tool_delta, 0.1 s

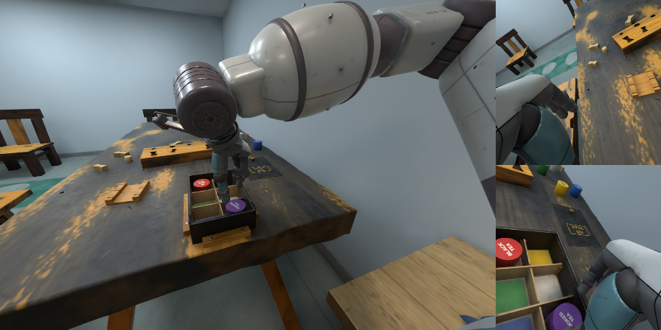R -39 234 374, -1 100 0, 41 0 91, 33, tips 21 21 153, 21 95 155, 9 54 87. L -480 39 172, 0 100 0, 56 0 -83, 119, tips 21 14 152, 30 -130 154, 6 -130 154. Base. Head -34 24. Camera 1325, 0 41 91, 100 0 0

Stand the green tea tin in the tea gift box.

R501500483500500500500t500500500i500499500m500500504 L500500500 B500500500
